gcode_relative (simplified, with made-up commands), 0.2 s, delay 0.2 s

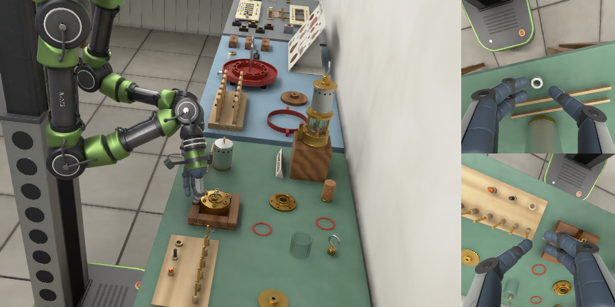R 395 -199 1020, 0 1 -100, -45 90 1, 17, tips 0 -17 145, 12 17 147, -12 16 146. L 329 224 888, 1 0 -100, 32 95 0, 30, tips 0 24 145, 12 -23 147, -12 -23 147. Base. Camera 532 -1344 1901, -3 84 -54, 99 9 8

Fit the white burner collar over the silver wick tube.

T1 G91 G1 X0.0 Y0.0 Z0.0 A0.0 B0.0 C0.0 S16.5
T2 G91 G1 X-0.5 Y-0.7 Z-1.5 A0.0 B0.0 C0.0 S29.4
